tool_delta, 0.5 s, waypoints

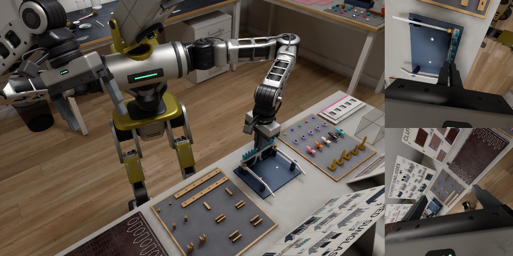R -217 366 459, 31 90 -32, -94 34 6, 110. L 192 703 690, 0 100 1, -56 -1 83, 6. Base. Camera 799, -3 66 75, 100 5 0

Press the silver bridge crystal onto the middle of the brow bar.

R500500500 L500499511500500500494 B500500500
